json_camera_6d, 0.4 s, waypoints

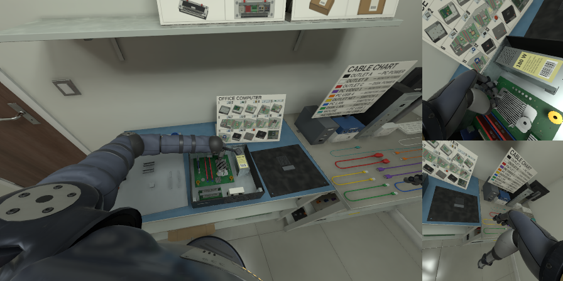R 513 147 338, 0 65 76, 37 -71 60, 96, tips 15 -12 123, 21 106 124, 4 106 125, -13 107 122, -28 104 102. L 52 94 789, -5 73 68, -32 64 -70, 9, tips 18 -35 123, 23 -59 124, 6 -59 125, -9 -40 59, -21 -39 54. Base. Camera 727, 0 -65 -76
{"right": {"position": [0.513, 0.147, 0.338], "rotation": [-0.930, -0.280, 0.238, 0.367, -0.708, 0.604], "gripper": 0.096, "thumb": [0.015, -0.012, 0.123], "index": [0.021, 0.106, 0.124], "middle": [0.004, 0.106, 0.125], "ring": [-0.013, 0.107, 0.122], "little": [-0.028, 0.104, 0.102]}, "left": {"position": [0.052, 0.094, 0.789], "rotation": [0.948, 0.249, -0.199, -0.315, 0.639, -0.702], "gripper": 0.009, "thumb": [0.018, -0.035, 0.123], "index": [0.023, -0.059, 0.124], "middle": [0.006, -0.059, 0.125], "ring": [-0.009, -0.040, 0.059], "little": [-0.021, -0.039, 0.054]}, "base": [0.000, 0.000, 0.000]}

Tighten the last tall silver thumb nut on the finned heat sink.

{"right": {"position": [0.514, 0.147, 0.339], "rotation": [-0.930, -0.279, 0.238, 0.367, -0.707, 0.605], "gripper": 0.096, "thumb": [0.015, -0.012, 0.123], "index": [0.021, 0.106, 0.124], "middle": [0.004, 0.106, 0.125], "ring": [-0.013, 0.107, 0.122], "little": [-0.028, 0.104, 0.102]}, "left": {"position": [0.052, 0.093, 0.791], "rotation": [0.479, 0.668, -0.570, -0.856, 0.213, -0.470], "gripper": 0.000, "thumb": [0.014, -0.048, 0.119], "index": [0.022, -0.053, 0.123], "middle": [0.006, -0.053, 0.121], "ring": [-0.010, -0.042, 0.057], "little": [-0.021, -0.041, 0.051]}, "base": [0.000, 0.000, 0.000]}
